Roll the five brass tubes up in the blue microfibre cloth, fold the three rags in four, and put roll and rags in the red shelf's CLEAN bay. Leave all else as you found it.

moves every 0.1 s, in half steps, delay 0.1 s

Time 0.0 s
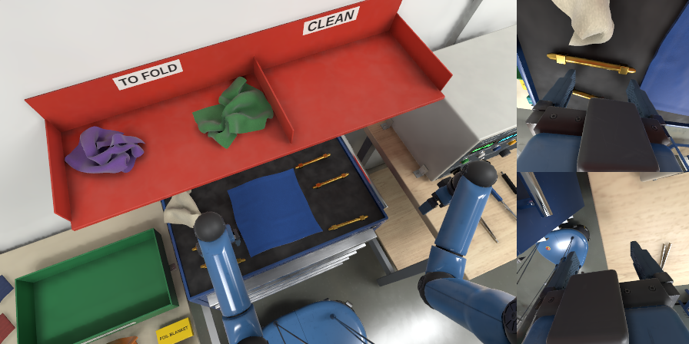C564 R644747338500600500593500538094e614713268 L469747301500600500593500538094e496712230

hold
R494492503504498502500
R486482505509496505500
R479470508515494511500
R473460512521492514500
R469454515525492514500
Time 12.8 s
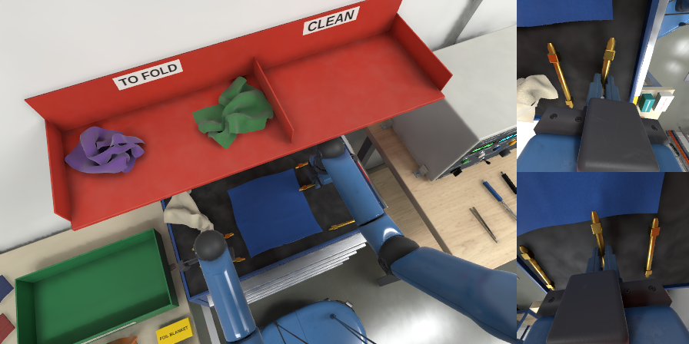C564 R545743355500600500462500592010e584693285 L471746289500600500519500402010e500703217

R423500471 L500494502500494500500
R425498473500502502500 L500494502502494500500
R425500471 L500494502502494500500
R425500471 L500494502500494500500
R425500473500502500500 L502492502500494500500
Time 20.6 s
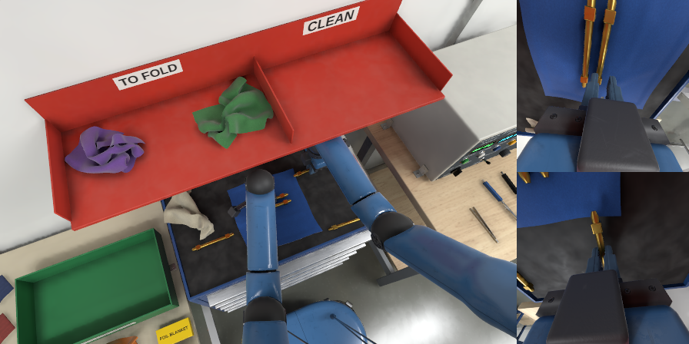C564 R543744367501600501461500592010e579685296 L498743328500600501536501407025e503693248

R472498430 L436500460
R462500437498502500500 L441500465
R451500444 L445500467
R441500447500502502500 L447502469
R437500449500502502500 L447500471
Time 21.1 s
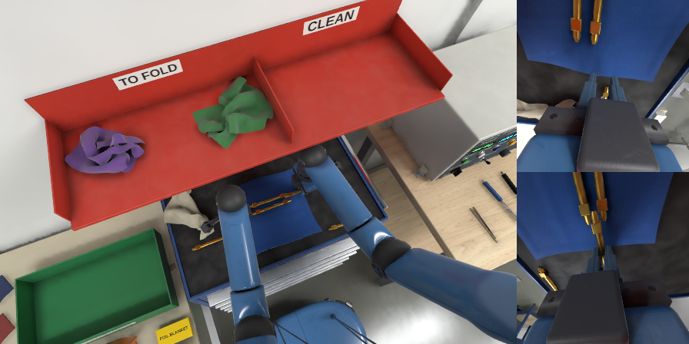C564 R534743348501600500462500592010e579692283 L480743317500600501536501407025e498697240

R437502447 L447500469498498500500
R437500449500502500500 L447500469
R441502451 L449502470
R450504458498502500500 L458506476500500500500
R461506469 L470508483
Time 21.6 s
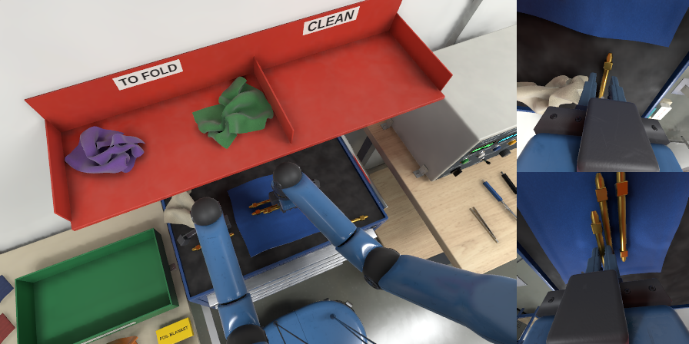C564 R516744334500600501463499593010e573692278 L466743309500600500537500407025e494698235

R476508484 L485510491
R491510495500500502500 L496510496
hold
R502502500
hold
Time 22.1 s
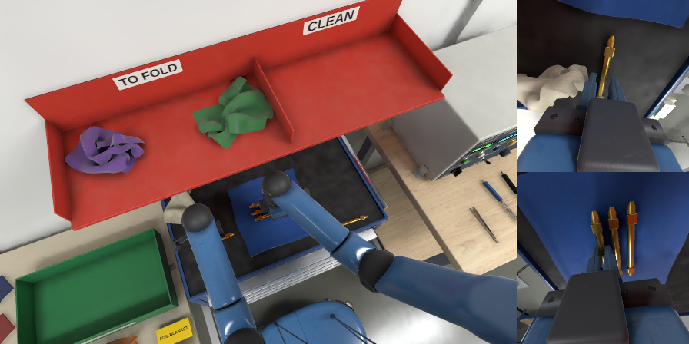C564 R511746330500600500464500593010e571692277 L461745306500600500537500407025e493699234

hold
R500502500 L500506498
R500508500500502500500 L502512498
R500510500 L502514498
R500508500 L500514498
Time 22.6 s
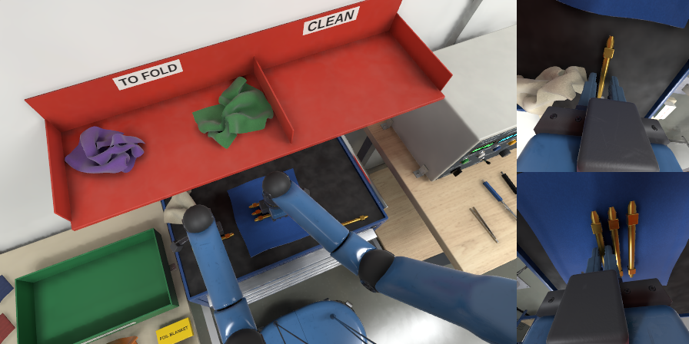C564 R511747330500600500465500594010e571692277 L462747306500600500537500407025e493699233

L500508498
R500502500
hold
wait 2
R500502500500500500515 L500500500500500500475
R500502500500500500505
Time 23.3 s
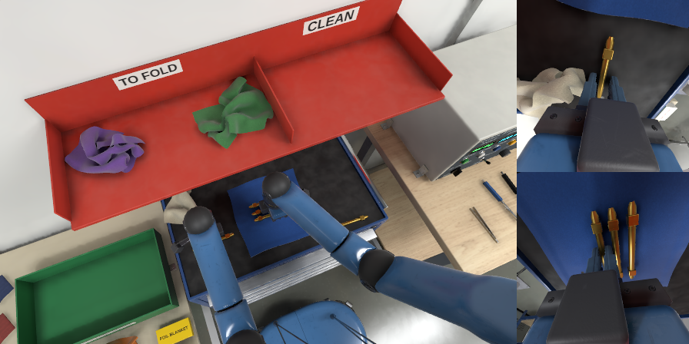C564 R511748330500600500465500594010e570691277 L462749306500600500537500407025e493699233

hold
hold
hold
hold
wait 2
R502492500 L502490500
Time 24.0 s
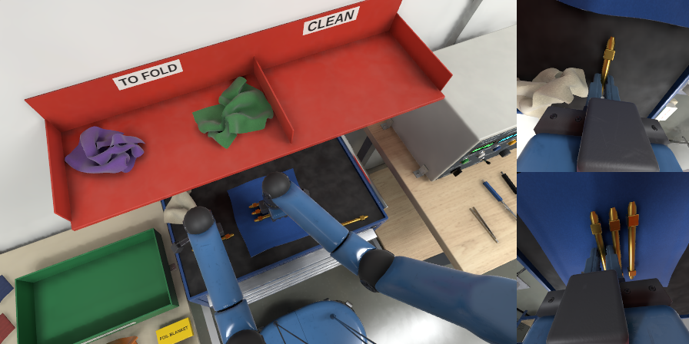C564 R510748330500600500465500594015e570691277 L462749306500600500537500407010e493699233

R502484500 L502482500
R500482502 L504478500
R500482500 L504480500
R502488500 L502488498
hold
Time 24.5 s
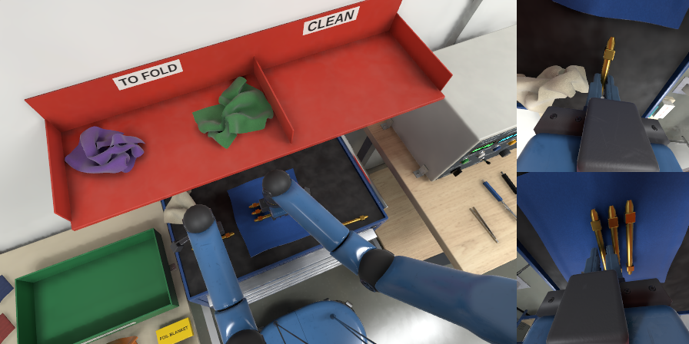C564 R511744330500600500465500594015e570691277 L462745305500600500537500407010e493699233

R500500500 L500498500
hold
hold
L500500500
R498498502500500500540 L500498498
R497498506500500500540 L502494498
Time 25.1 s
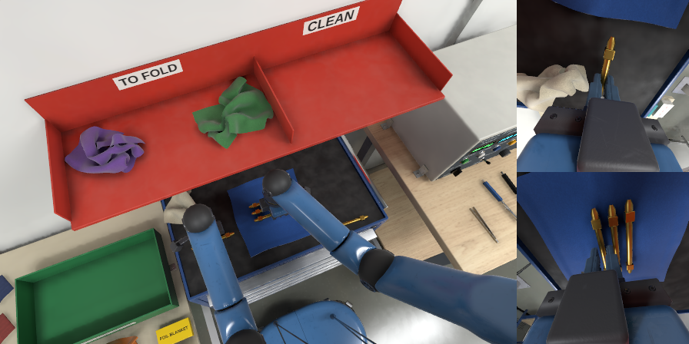C564 R511744330500600500465500594015e570691277 L462744305500600500537500407010e493699233

R495496510500500500540 L504492496
R493496515500500500540 L505490493
R493498517500500500540 L505490493
R493500517500500500540 L506492495
R495502514500500500533 L504494498
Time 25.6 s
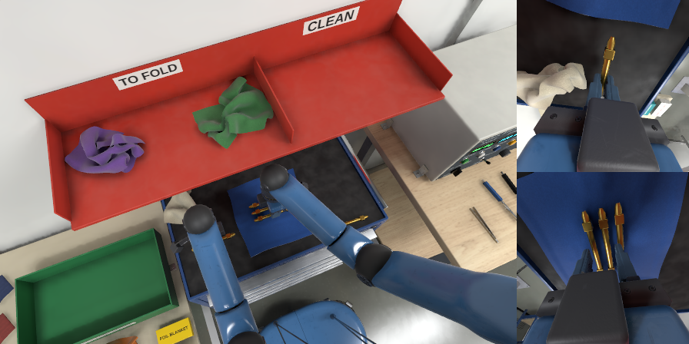C564 R509744334500600500465500594050e568689279 L463742304500600500537500407010e494699232

R495500510 L504496498
hold
R500500502
hold
hold
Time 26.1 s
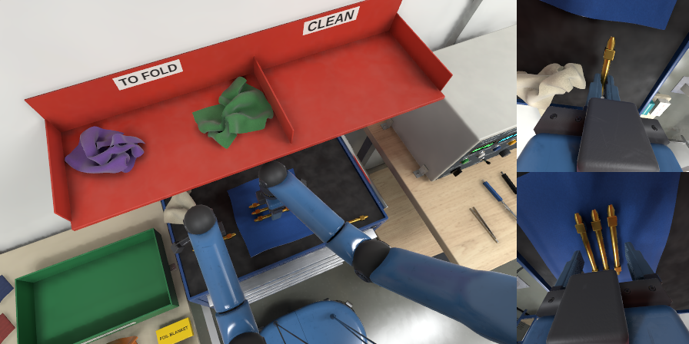C564 R508744336500600500465500594076e567688281 L464741304500600500537500407010e494699232

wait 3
R500506498
R500514498
R500518498
R498516498
hold
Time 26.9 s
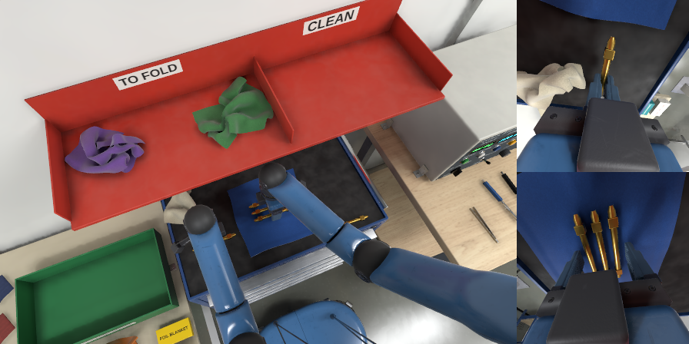C564 R508747336500600500465500594076e567688281 L464741304500600500537500407010e494699232

hold
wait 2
R502500500500500500490
R502500500500500500490
R500500500500500500490
R500500500500500500490
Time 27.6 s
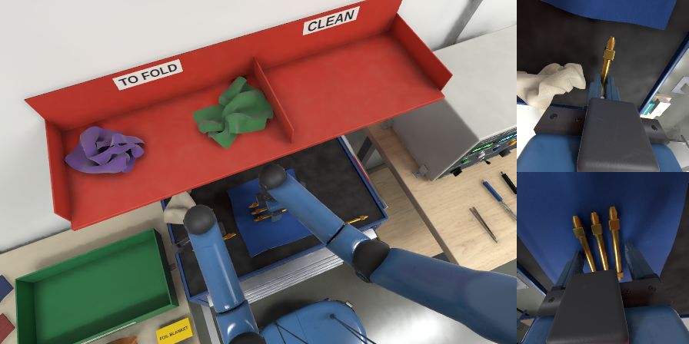C564 R508748335500600500465500594072e567688281 L464741304500600500537500407010e494699232

R500500500500500500490
R500498500500500500490
R500498500500500500490
R500500498502500500490
R500500498500500500490
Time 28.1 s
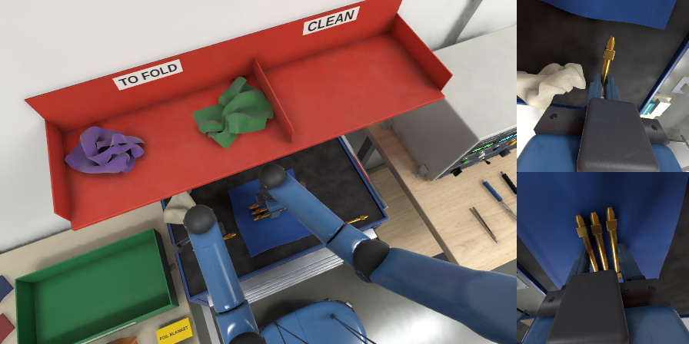C564 R508748336500600500465500594053e567688281 L464741304500600500537500407010e494699232

R500500500500500500492
hold
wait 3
R500500500500500500511
hold
hold
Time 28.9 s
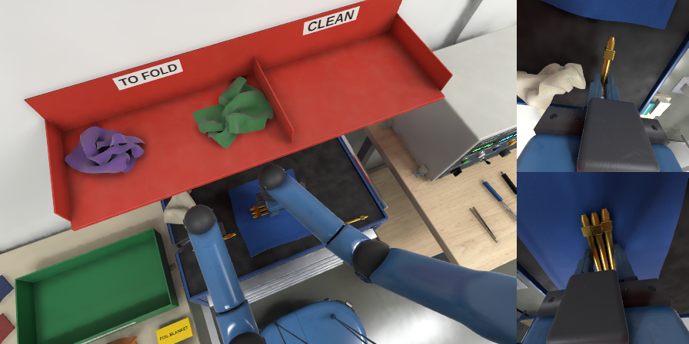C564 R508748335500600500465500594039e567688281 L464741304500600500537500407010e494699232

hold
hold
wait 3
R502490500
R502482500
R502480500
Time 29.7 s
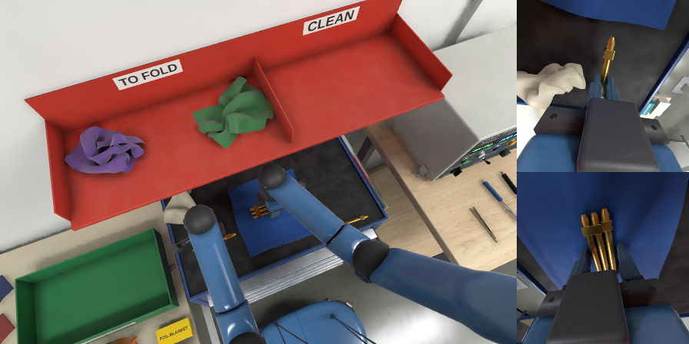C564 R508747336500600500465500594050e567688281 L464741304500600500537500407010e494699232

R500482498
R500488498
hold
hold
hold
R520498500500500500472 L509498509
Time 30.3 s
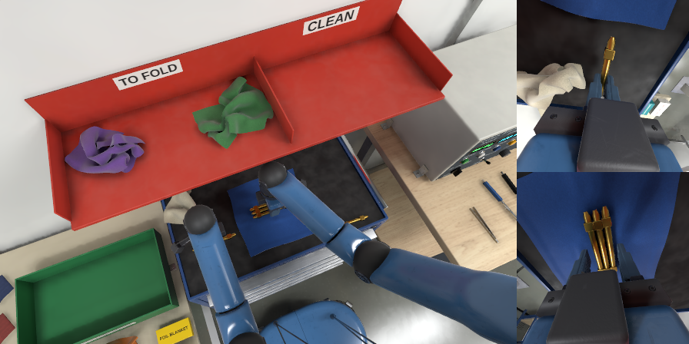C564 R508743335500600500465500594050e567688281 L464741304500600500537500407010e494699232

R542496500 L520498518
R562496498 L530498525
R576496497 L537496531
R582496497 L539496535
R582496497 L539498537
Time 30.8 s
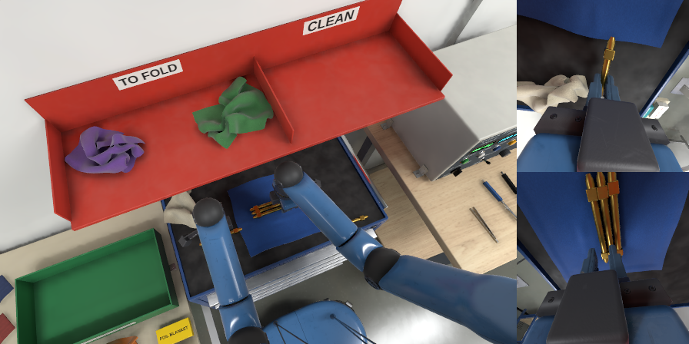C564 R521742335500600500465499594022e576693277 L470741309500600500537500407010e495698235

R580496493 L542500538
R577498489 L546500540
R577500483 L554498541
R576500475500502498500 L560498545
R576500471 L565500548500502500500
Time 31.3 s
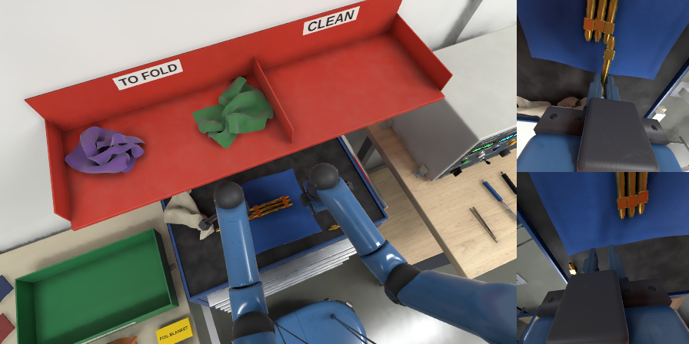C564 R543742333500600500465499594022e589700269 L482741320500600500537500407010e498695243

R576502471498502500500 L567500548
R574502471 L566500546
R572502473 L564502546502502498500
R560506477 L554502539
R543512482 L541504528
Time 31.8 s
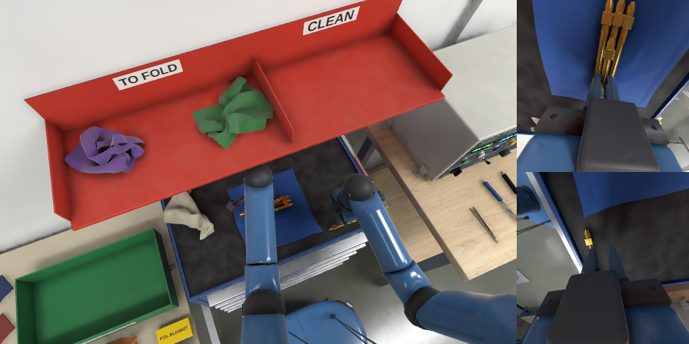C564 R564742325499600500466500594022e600703256 L500742334500600499536499407010e503690255

R523514490 L526506516
R508512497 L511506507500500500500
R502508500
L500500500
hold
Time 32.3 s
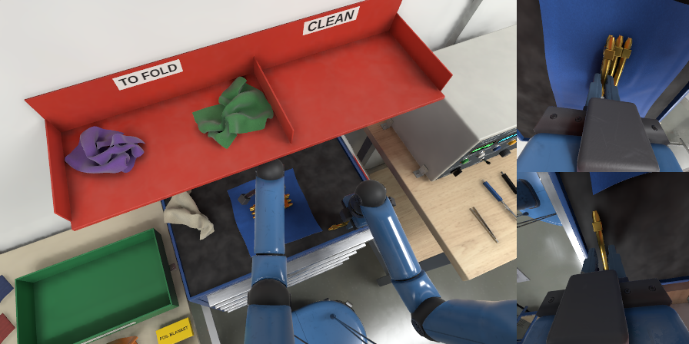C564 R570745323500600500466500594022e602704252 L507743338500600500536500407010e506687259

hold
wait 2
R500506498 L500502500
R500512498 L500504500
R500514498 L500506498
R500512500 L500506498
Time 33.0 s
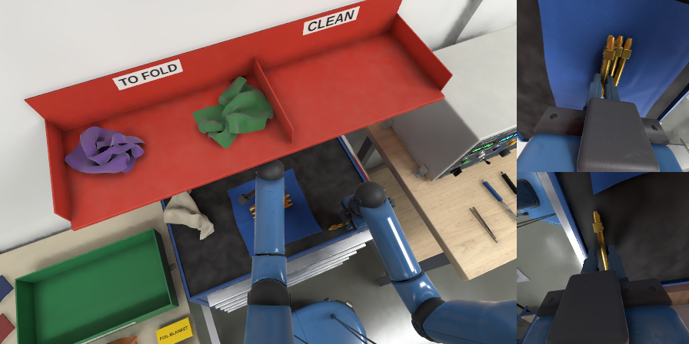C564 R570747322500600500466500594022e603704251 L507744338500600500536500407010e506687258

R500508500
hold
hold
hold
R500500500500500500478 L500502500500500500514
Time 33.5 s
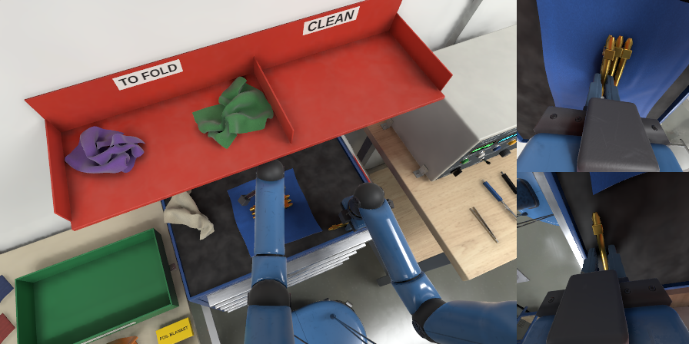C564 R570749322500600500466500594022e603704251 L507744338500600500536500407010e506687258

L502502500500500500507
hold
hold
L500500500
hold
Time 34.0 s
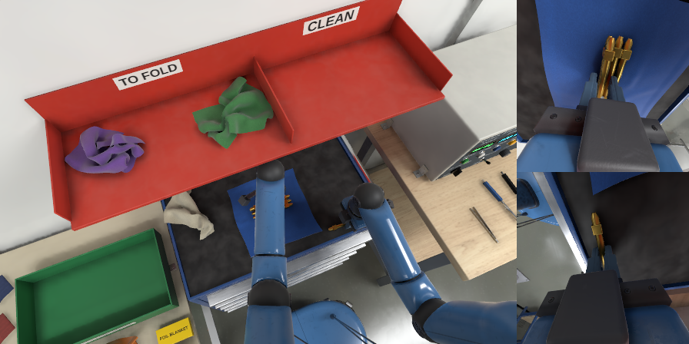C564 R570749322500600500466500594010e603704251 L507745338500600500536500407024e506687258

hold
hold
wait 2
R500488500 L500490498
R498478500 L500482498
R496474502 L500480498
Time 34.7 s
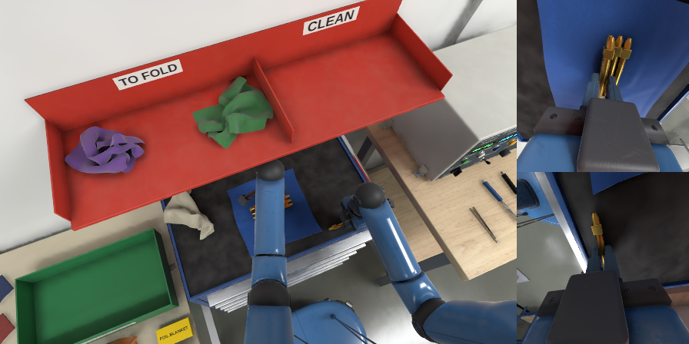C564 R570747323500600500466500594010e603704251 L507743338500600500536500407017e506687258

R498476502 L500482500
R500486500 L500488500
R500494500
hold
hold
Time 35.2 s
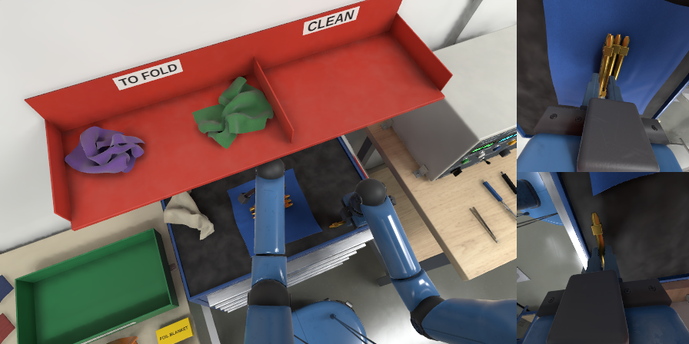C564 R570743323500600500466500594010e602704252 L507740338500600500536500407017e506687258

R492498503 L487500489502494500513
R486496505 L472498476504486502500
R480496506 L457498464506478501500
R474494506 L448498456508472501500
R472494506 L444498455508472501500
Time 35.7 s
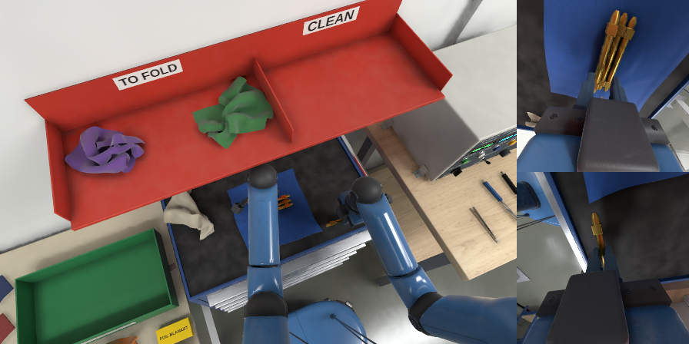C564 R566743324500600500466500594010e601704254 L500740332499600504547504412030e504691252

R473494508 L446498455506472503500
R471494511 L452498458506470503500
R469496511 L460498461508470501500
R463496513502498500500 L473498466508472499500
R459498514 L483498469508472497500
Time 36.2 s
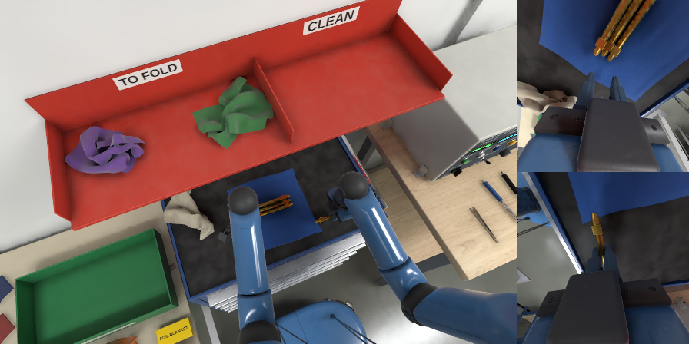C564 R558741327500600500466500594010e597703260 L487739320496599511570511429030e501698238

R455498514 L489498471508472497500
R455498514 L490498473508472497500
R455498514 L492498475508472497500
R455498516 L494498472508472497500
R455498516 L492498473508470499500
